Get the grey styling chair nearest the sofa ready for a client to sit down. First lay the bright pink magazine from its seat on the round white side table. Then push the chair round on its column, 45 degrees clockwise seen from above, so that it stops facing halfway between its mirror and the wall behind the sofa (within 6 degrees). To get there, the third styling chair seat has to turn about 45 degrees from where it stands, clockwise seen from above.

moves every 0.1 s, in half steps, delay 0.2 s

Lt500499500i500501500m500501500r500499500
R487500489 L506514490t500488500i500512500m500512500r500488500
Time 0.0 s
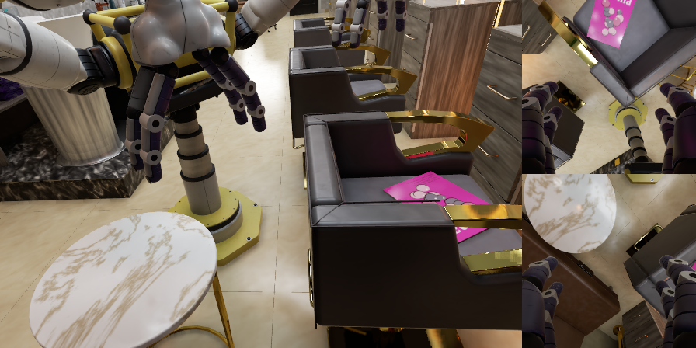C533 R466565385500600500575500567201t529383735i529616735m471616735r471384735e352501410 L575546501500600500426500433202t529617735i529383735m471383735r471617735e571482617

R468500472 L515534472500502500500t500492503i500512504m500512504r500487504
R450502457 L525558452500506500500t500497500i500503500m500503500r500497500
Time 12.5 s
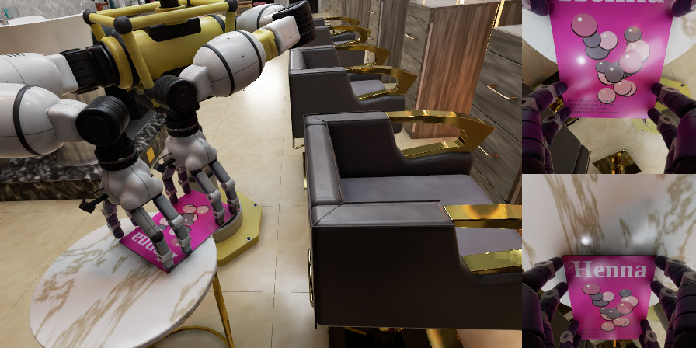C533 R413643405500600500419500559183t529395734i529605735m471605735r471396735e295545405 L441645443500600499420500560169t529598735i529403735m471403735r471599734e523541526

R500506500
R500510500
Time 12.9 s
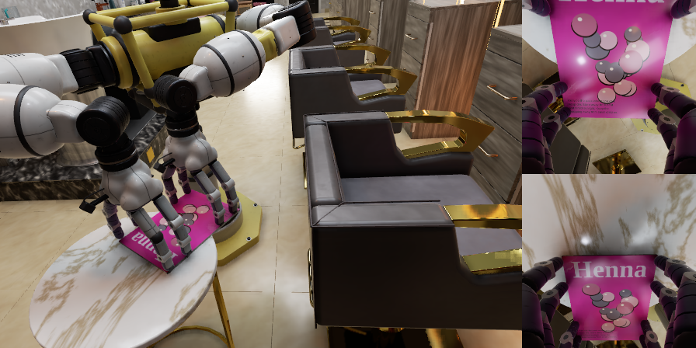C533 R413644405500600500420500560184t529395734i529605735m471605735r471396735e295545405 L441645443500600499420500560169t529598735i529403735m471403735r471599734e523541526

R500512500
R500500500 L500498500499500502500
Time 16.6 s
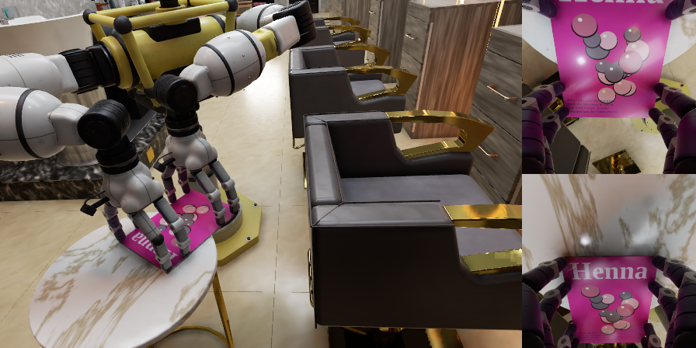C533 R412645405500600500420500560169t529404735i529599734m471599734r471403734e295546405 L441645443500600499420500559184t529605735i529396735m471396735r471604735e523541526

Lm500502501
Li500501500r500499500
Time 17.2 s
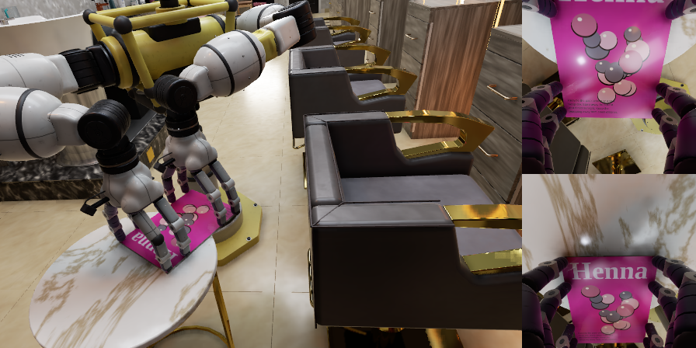C533 R412645405500600500420500560169t529404735i529599734m471599734r471403734e295546405 L441645443500600499420500559188t529607734i529394734m471393735r471608734e523541526

L515446510499492497500
L526436515497480497500t500507500i500493500m500492500
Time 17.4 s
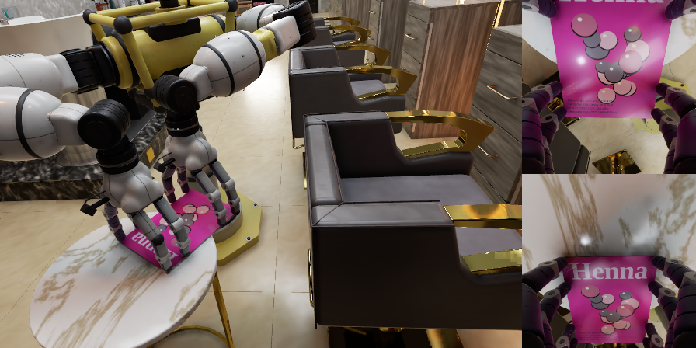C533 R412645405500600500420500560169t529404735i529599734m471599734r471403734e295546405 L441645443500600500420500559189t529608734i529393734m471393735r471608734e523541526

R499504497 L532452521496470494500
R490498487 L540466524496462494500r500500501
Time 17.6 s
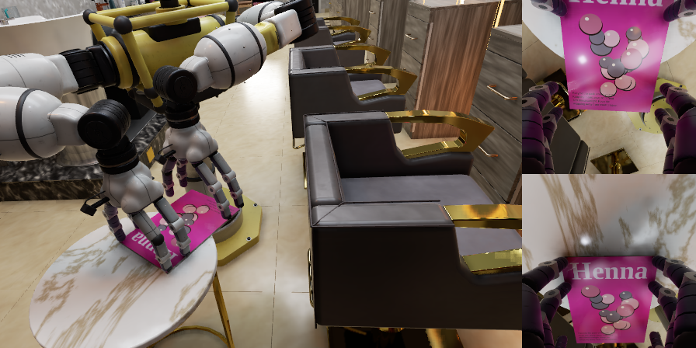C533 R412645405500600500420500560169t529404735i529599734m471599734r471403734e295546405 L443638445501600498417502556202t529617734i529383734m471384734r471616734e525538527

R479492472 L539474526496462494500
R466488455 L538482524498462495500
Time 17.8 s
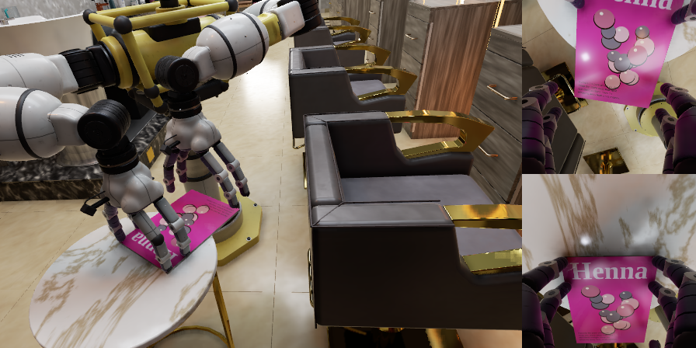C533 R412645405500600500420500559169t529404735i529599734m471599734r471403734e295546405 L446633447503600496411505545202t529617734i529383734m471382734r471617734e527533530

R459488441 L536486523498462495500
R450488431 L534488524498462493500
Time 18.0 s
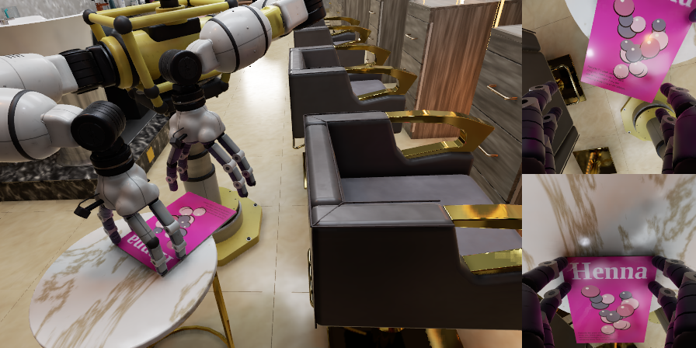C533 R410644401500600500420500559169t529404735i529599734m471599734r471402734e293547406 L451631449506600494405507532202t529617734i529383734m471383735r471617735e531529532

R443492422e458506520 L534490524497462492500
R441494421500502500500e462500520 L532492521497464492500
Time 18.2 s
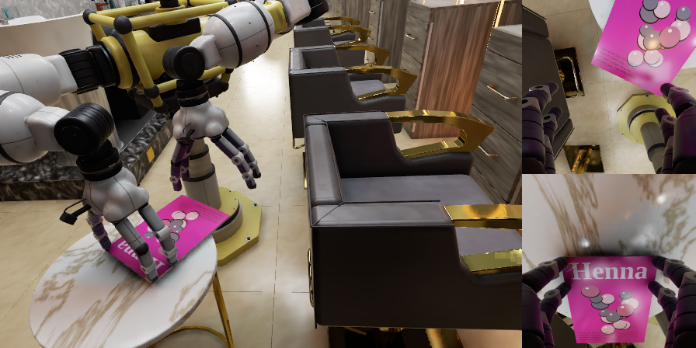C533 R405643395500600500419500559169t529404735i529599734m471599734r471402734e289548407 L454629452508599494402509517202t529617734i529383734m471383735r471617735e533526534

R443496422 L532492521496464494500
R448498430 L531496521498464495500
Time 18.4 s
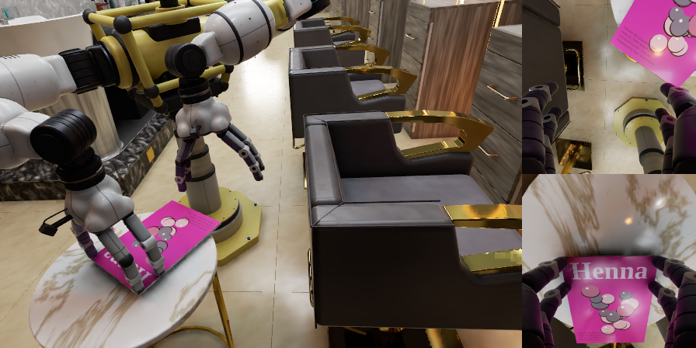C533 R399642386500600501419500559169t529404735i529599734m471599734r471403734e285549409 L458628454512599493401512503202t529617734i529383734m471383735r471617735e534522536

R453498439 L532494521498462493500e498472510
R466498455 L532494521498462493500e494470509
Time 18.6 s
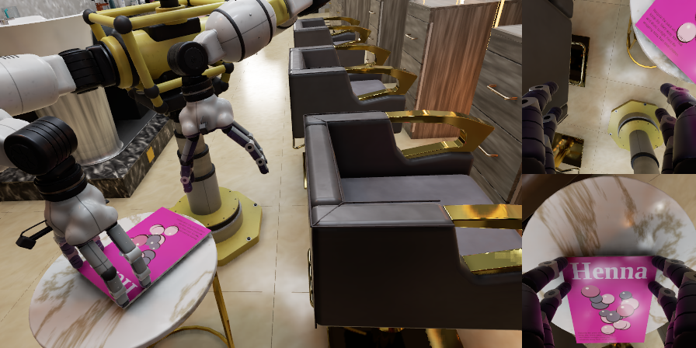C533 R393642378500600501419500559169t529404735i529599734m471599734r471402734e281549411 L461628456515599493402514489202t529617734i529383734m471383735r471617735e535520538

R475500464 L532496521497462492500
R487500480 L534498522497462492500
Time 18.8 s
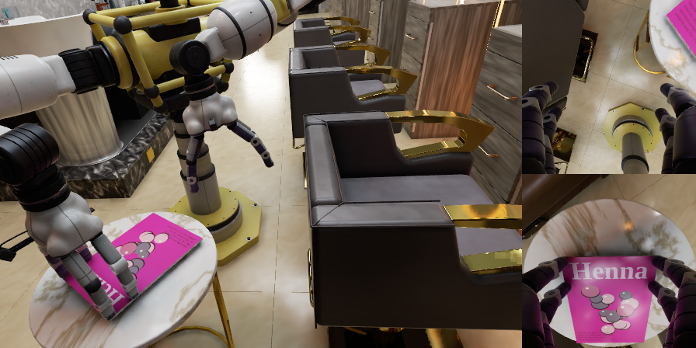C533 R389642372500600501420500559169t529404735i529599734m471599734r471402734e279550413 L465627459518598494404516475202t529617734i529383734m471383735r471617735e536517539

L532498521497464492500
R500498500 L536498523496464494500
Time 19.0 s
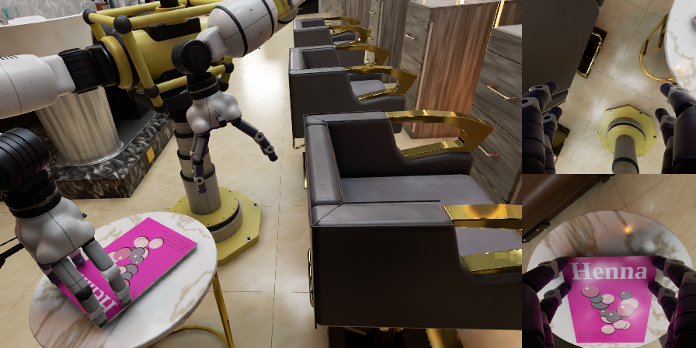C533 R386643369500600501420500560169t529404735i529599734m471599734r471402734e278550413 L468627461521598494409517461202t529617734i529383734m471383735r471617735e536514541

L538500524496464494500
L540498524496462494500
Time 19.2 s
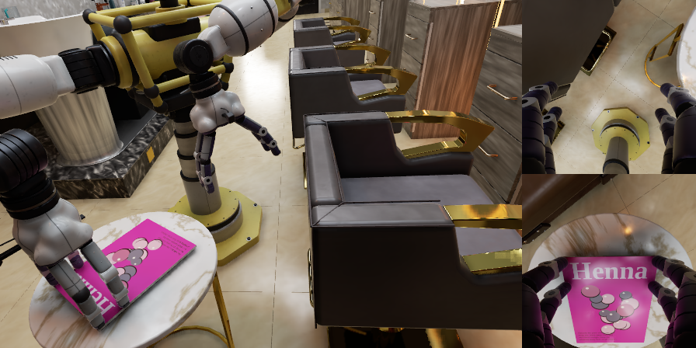C533 R386643369500600500420500560169t529404735i529599734m471599734r471402734e277550413 L472627463524597496416519449202t529617734i529383734m471383735r471617735e536512542

L543502528497462492500
R502498501503500499500 L550504531497466492500
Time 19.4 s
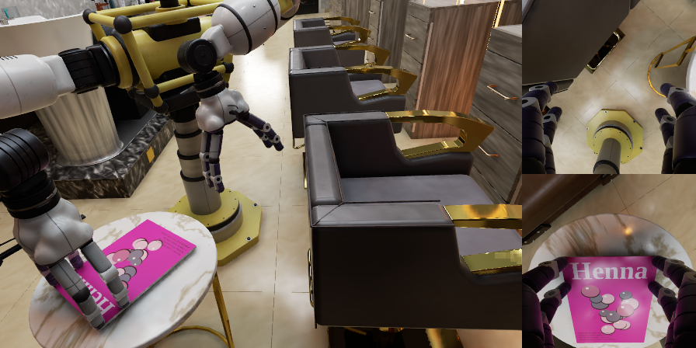C533 R386643369500600499420500560169t529404735i529599734m471599734r471402734e277550413 L476626466526596497424519437202t529617734i529383734m471383735r471617735e537510543

L553504534498470495500
R500498500 L555504535500482496500
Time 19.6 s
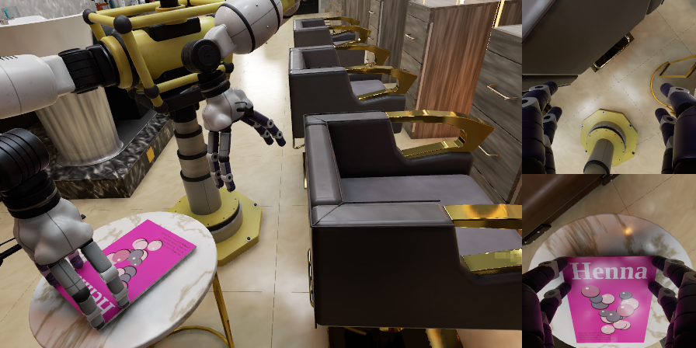C533 R386643369500600499420500560169t529404735i529599734m471599734r471402734e277550413 L481627469529596499434519427202t529617734i529383734m471383735r471617735e538508545

L550504532503494499500
L529502520e519494518
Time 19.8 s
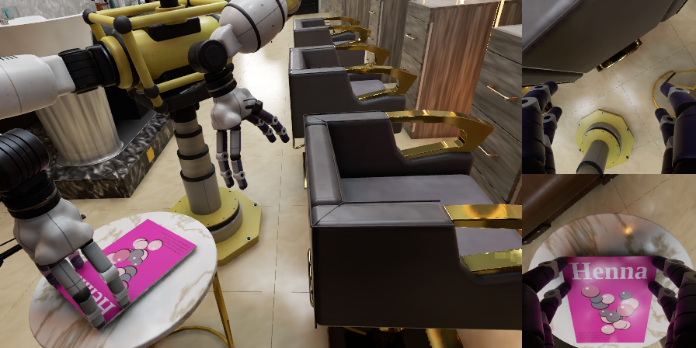C533 R386643369500600500420500560169t529404735i529599734m471599734r471402734e277550413 L487627473530595500443519420202t529617734i529383734m471383735r471617735e541507547

L512500507
hold
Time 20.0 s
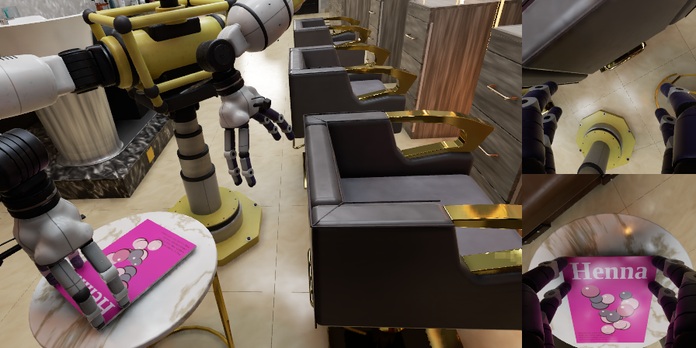C533 R386643369500600500420500560169t529404735i529599734m471599734r471402734e277550413 L491627476530595501443519420202t529617734i529383734m471383735r471617735e545506551

hold
hold
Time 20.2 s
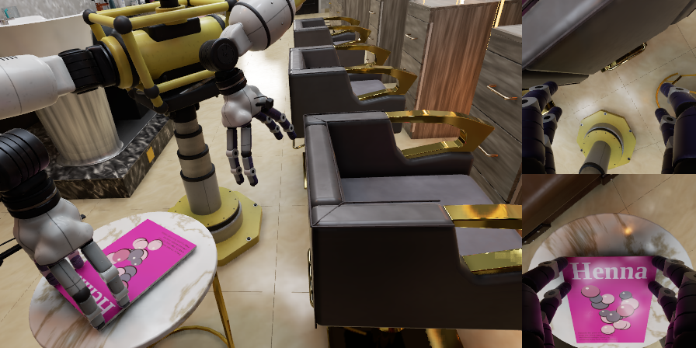C533 R386643369500600500420500560169t529404735i529599734m471599734r471402734e277550413 L492627476530595501443519420202t529617734i529383734m471383735r471617735e546505552

R500502500 L498500499
R500508500
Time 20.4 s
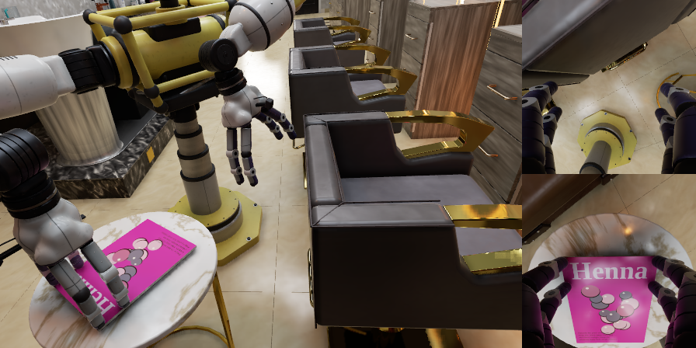C533 R386643369500600500420500560169t529404735i529599734m471599734r471402734e277550413 L492627476530595502443520420202t529617734i529383734m471383735r471617735e546505552

R500512500
R500510500
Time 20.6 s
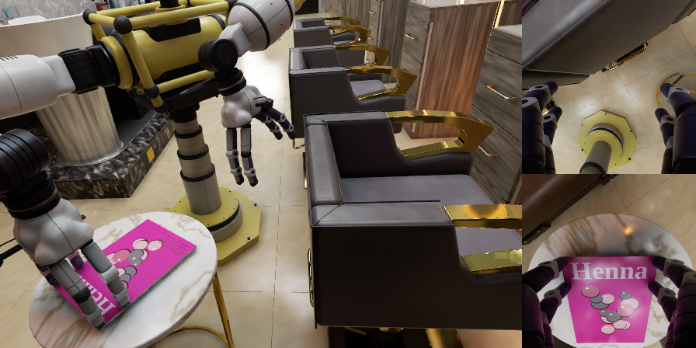C533 R386643369500600500420500560169t529404735i529599734m471599734r471402734e277550413 L492627476531595502443520420202t529617734i529383734m471383735r471617735e545505552

R502508501
R500510500
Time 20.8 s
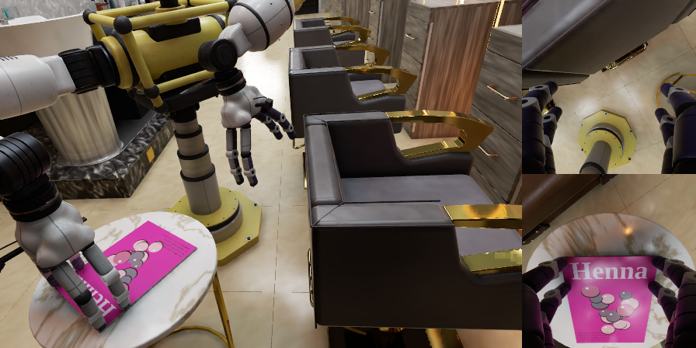C533 R386645369499600500420500560169t529404735i529599734m471599734r471402734e278551413 L492627476531595502443520420202t529617734i529383734m471383735r471617735e545505551

R500498500
hold
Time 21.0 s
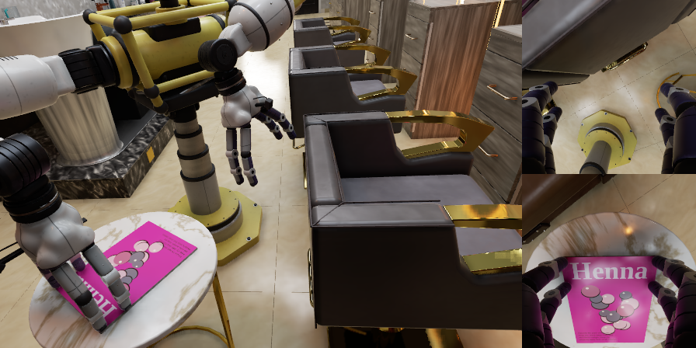C533 R386645369500600500420500560169t529404735i529599734m471599734r471402734e277551413 L492627476531595502443520420202t529617734i529383734m471383735r471617735e545505551

hold
hold
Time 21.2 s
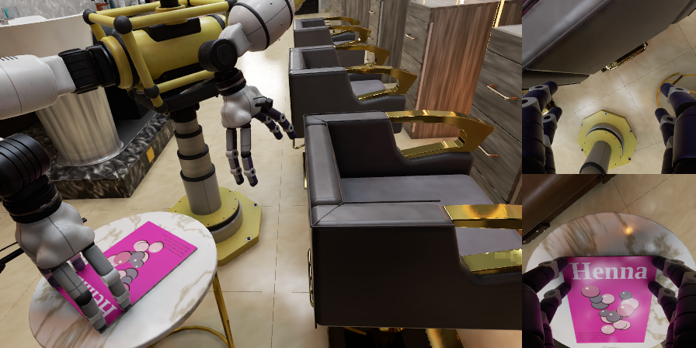C533 R386645368500600500420500560169t529404735i529599734m471599734r471402734e277551413 L492627476531595502443520420202t529617734i529383734m471383735r471617735e545505551

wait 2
R500500500500500500500t500533501i500447501m500447501r500552500
Rt500523502i500461503m500461503r500538503
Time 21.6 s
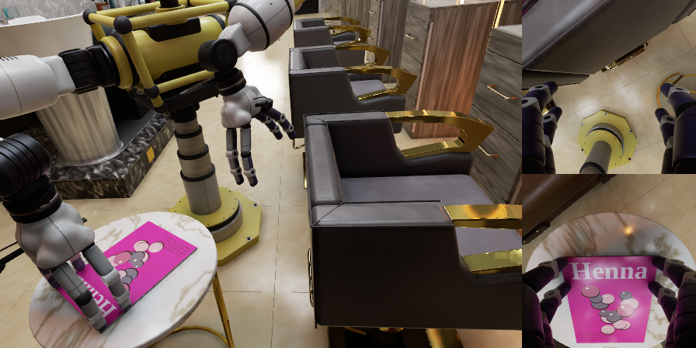C533 R386645369500600500420500560169t529404735i529599734m471599734r471402734e277551413 L492627476531595502443520420202t529617734i529383734m471383735r471617735e545505551

Rt500504502i500487504m500487504r500512504
Rt500492500i500505501m500505501r500493501
Rt500489500i500508500m500508500r500491500
Rt500488498i500510498m500510498r500489498
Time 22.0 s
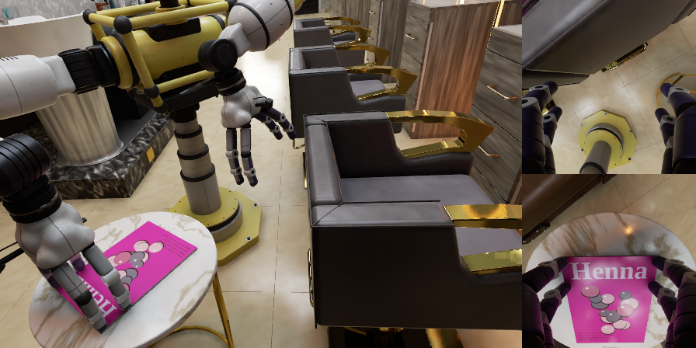C533 R386645369500600500420500560169t529404735i529599734m471599734r471402734e277551413 L492627476531595502443520420202t529617734i529383734m471383735r471617735e545505551

Rt500495499i500508498m500508498r500492498
Ri500505499m500505499
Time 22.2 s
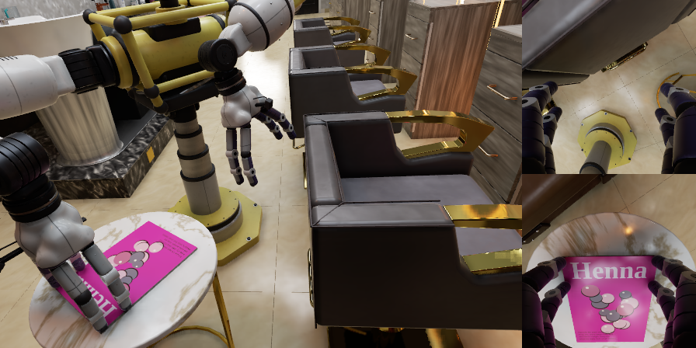C533 R386644368500600500420500560178t529398735i529602736m471602736r471398736e277551413 L492627476531595502443520420202t529617734i529383734m471383735r471617735e545505551

Rt500501500i500502500m500502500r500500499
Ri500498500m500498500r500502500
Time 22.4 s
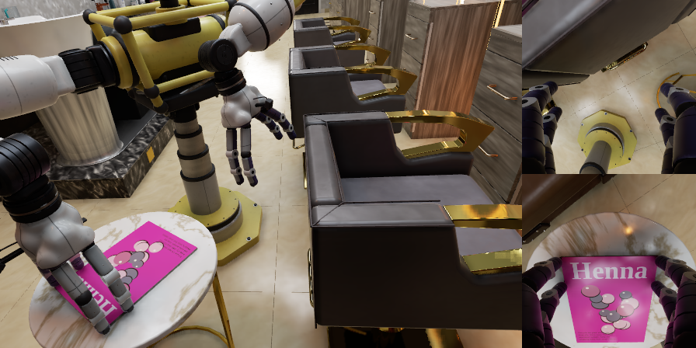C533 R386645369500600500420500560189t529392734i529607734m471607734r471392734e277551413 L492627476531595502443520420202t529617734i529383734m471383735r471617735e545505551

hold
Rt500501501r500501501
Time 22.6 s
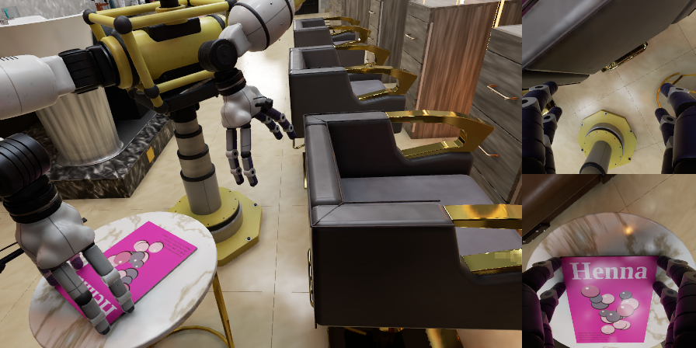C533 R386645369500600500420500560191t529393734i529609734m471609734r471392734e277551413 L492627476531595502443520420202t529617734i529383734m471383735r471617735e545505551

Ri500499501m500499501r500501501
hold
Rt500501500m500499500r500501500
R500500500t500494500i500506500m500506500r500494500 L501500503
R500494500t500489500i500512500m500512500r500490500 L509500516500502500500
R500484500t500490499i500511499m500510500 L518498535498506499500
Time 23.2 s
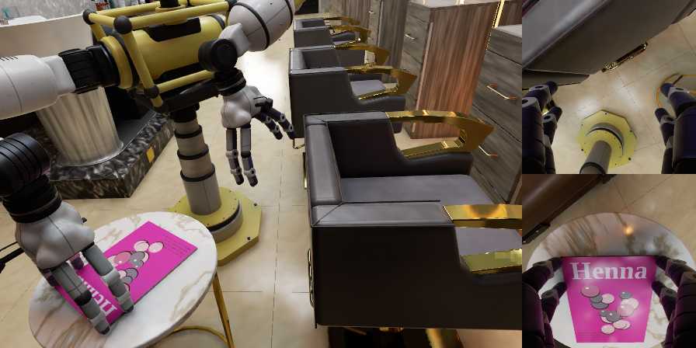C533 R386645369500600500420500560188t529393735i529607735m471607735r471393735e277551413 L492627476531595502443520420202t529617734i529383734m471383735r471617735e545505551

R499462502t500496500i500503500m500503500 L528498550497508501500
R499444502i500498500 L533498554497510501500
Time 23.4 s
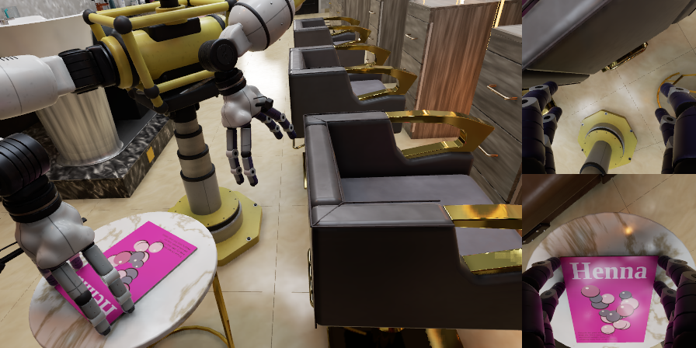C533 R386645369500600500420500560196t529389735i529611735m471611734r471389734e277551413 L492627477531595502443520420202t529617734i529383734m471383735r471617735e546505552

R500426500t500501500m500498500 L539498558498510499500
R503412499m500499500 L544498563498510499500
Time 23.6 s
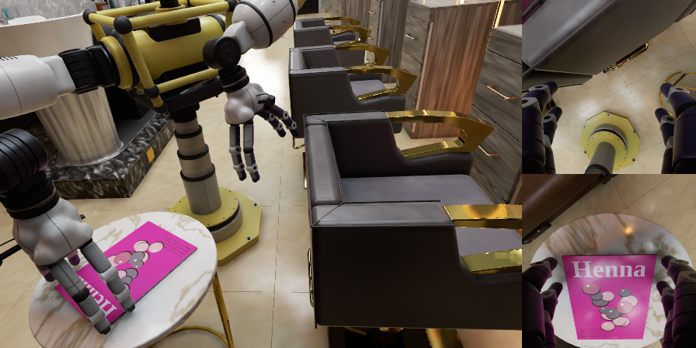C533 R386641369500600500420500560201t529382734i529619734m471618734r471383734e277551414 L495627482531595499440519422202t529617734i529383734m471383735r471617735e550504557

R502404501501500503500e510472495 L553498566498512499500e556486571
R503406499e512470496 L565500569499514502500i500488496e563490585
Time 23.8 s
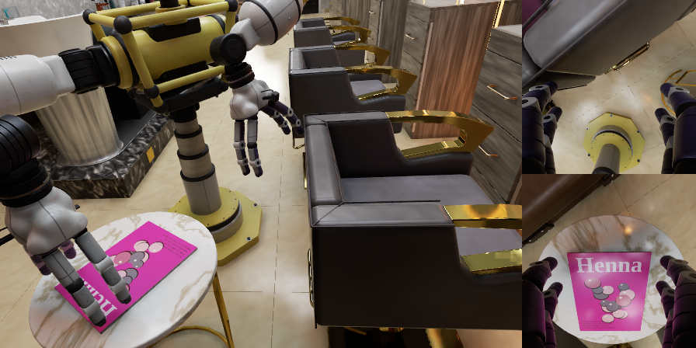C533 R386634369501600500420501560201t529383735i529617735m471617735r471383735e276550414 L498627488531595497437517424202t529617734i529387736m471383735r471617735e555502562

R502420501 L571500566499516502500i500483495e569498594
R500436500 L573498565501516503500i500482494e570504601
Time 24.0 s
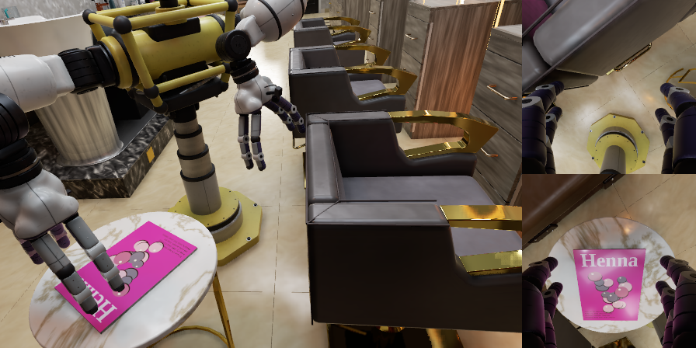C533 R386624369501600499420501560201t529383734i529617734m471616735r471383735e276547414 L502626495531595494434517426196t529617734i529396738m471383735r471617735e560501569

R500454500 L576498564501516503500i500482494e567508604
R501468498 L576496558501516503500i500483494e562510606
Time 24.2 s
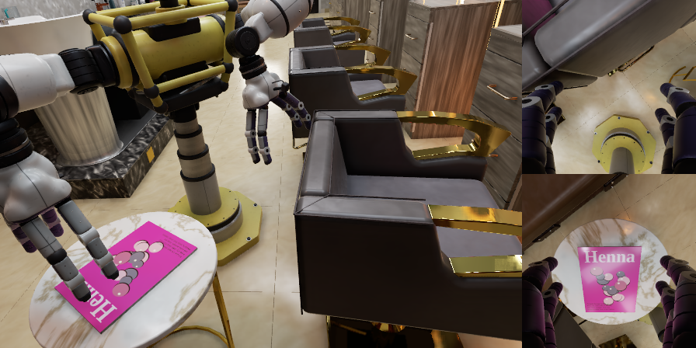C533 R386615369501600499420501560201t529383734i529617734m471616735r471383735e277545414 L509626502530595491431515429199t529617735i529392737m471383735r471617735e567500579

L578496554500514500500i500485494e556512608
R500496500 L581496551500514500500e550516612
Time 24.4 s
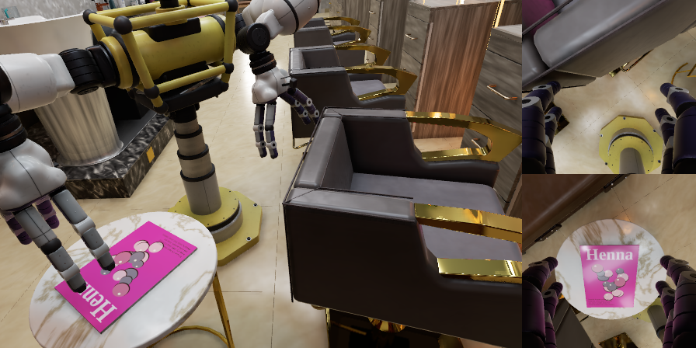C533 R386611369501600499420501560201t529383734i529617734m471616735r471383735e278543414 L514626507529595489428514432202t529617735i529388736m471383735r471617735e574500590

L582496547500516500500e545520614
L586496544500516500500i500492496
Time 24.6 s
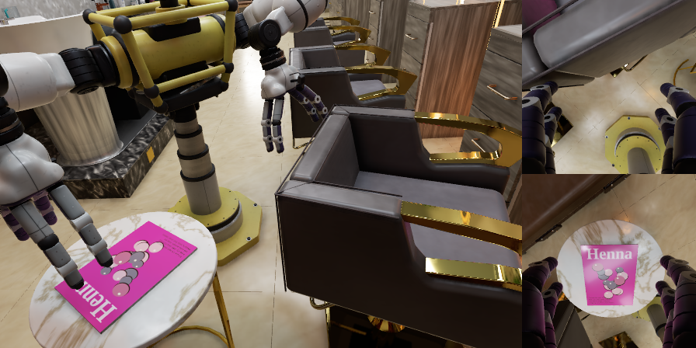C533 R386608369500600500420501560201t529383734i529617734m471616735r471383735e278543414 L523626514527595485423512437202t529617734i529382735m471383735r471617735e580502602

L584496537500514500500i500493497
L580496531502512501500i500494497
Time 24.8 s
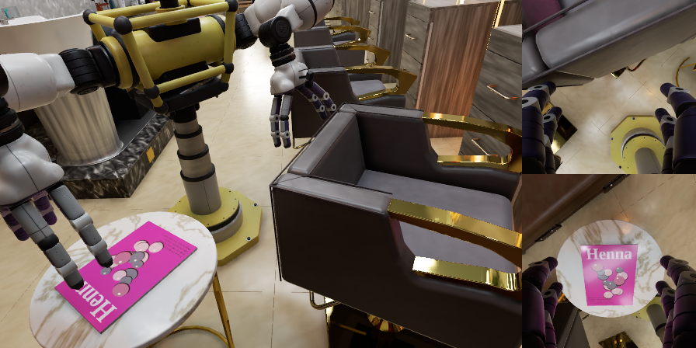C533 R386608369500600500420500560201t529383734i529617734m471616735r471383735e278543414 L531626519526595482420511441202t529617734i529380734m471383735r471617735e585504615

L576496526503512499500e518522586
L569496521501510498500i500498499e513520576
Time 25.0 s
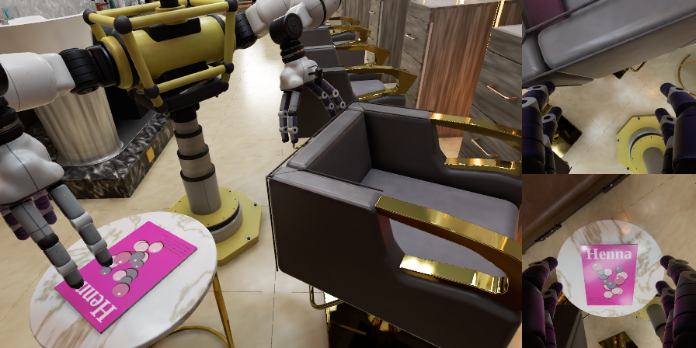C533 R386608369500600500420500560201t529383734i529617734m471616735r471383735e278543413 L539625524524595480417509446202t529617734i529378733m471383735r471617735e589508627

L561496515500510500500i500498499e509520566
L555498513500508500500i500499500e506518556
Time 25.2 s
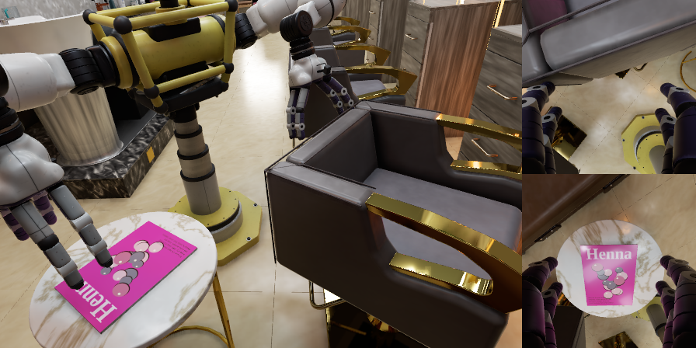C533 R386608369500600500420500560201t529383734i529617734m471616735r471383735e279543413 L546625527522595479414509449202t529617734i529378733m471383735r471617735e591511638

L548498510501508498500i500499500
L540498507501506498500i500501500
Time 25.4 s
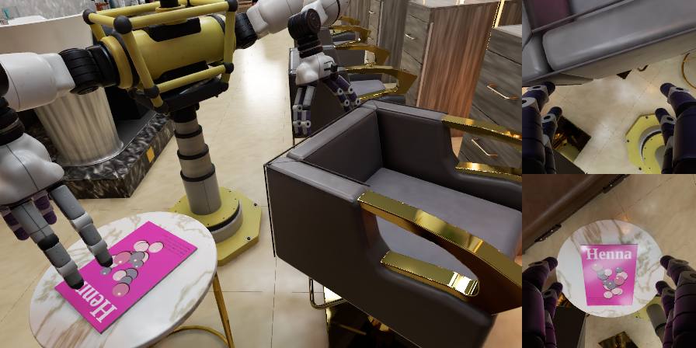C533 R386608369500600500420500560201t529383734i529617734m471616735r471383735e279543413 L552625529521595478413508452202t529617734i529379733m471383735r471617735e593514645

L531498504500504500500i500501500
L525498501500504500500i500501500
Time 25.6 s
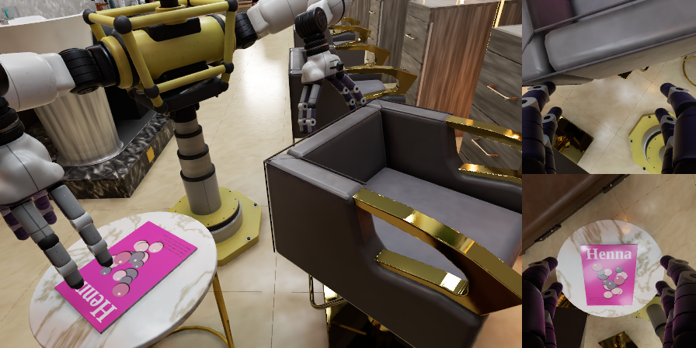C533 R386608369500600500420500560201t529383734i529617734m471616735r471383735e279543413 L557625530520595477411508454202t529617734i529379733m471383735r471617735e593516651

L515500500
hold
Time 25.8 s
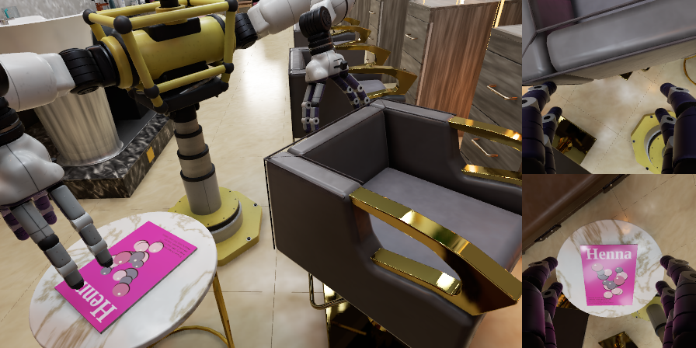C533 R386608369500600500420500560201t529383734i529617734m471616735r471383735e279543413 L560624531520595476411507455202t529617734i529381733m471383735r471617735e593517654

hold
Li500500501
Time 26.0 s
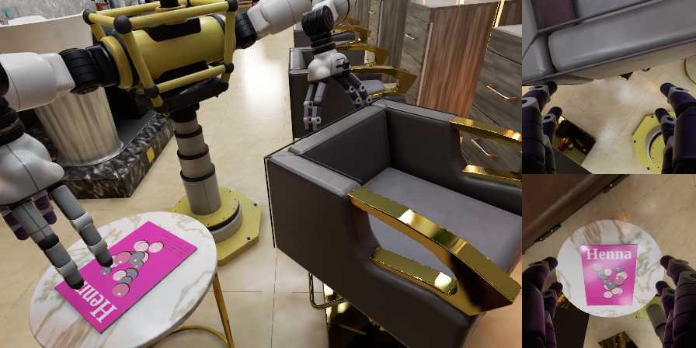C533 R386608369500600500420500560201t529383734i529617734m471616735r471383735e279543413 L561624531519595476411507456202t529617734i529382734m471383735r471617735e593518656

L500498500i500501501
L488484515
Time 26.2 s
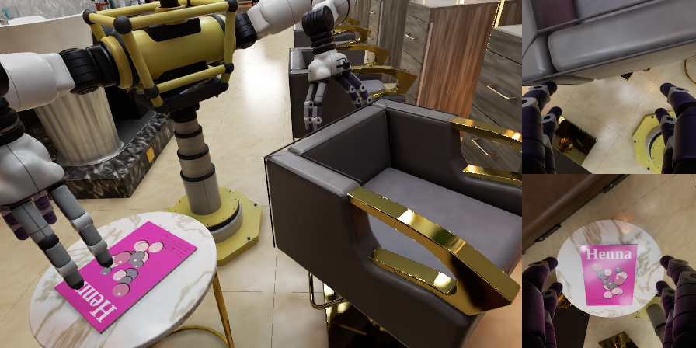C533 R386608369500600500420500560201t529383734i529617734m471616735r471383735e279543413 L561624531520595476411507456202t529617734i529382734m471383735r471617735e593518656

L475466531
L467440541i500501500e486476540
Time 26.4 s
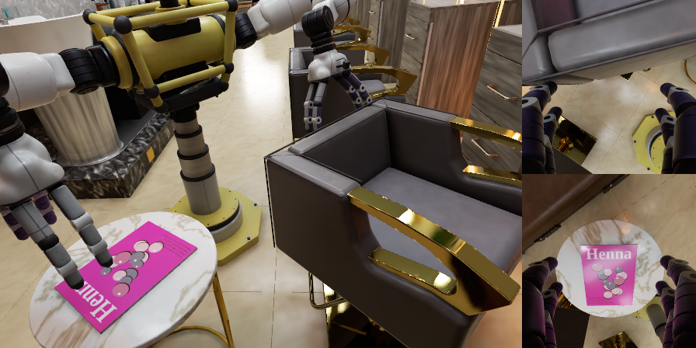C533 R386608369500600500420500560201t529383734i529617734m471616735r471383735e279542413 L561624531520595476411508456202t529617734i529382734m471383735r471617735e593518656

L468424537
L476416529
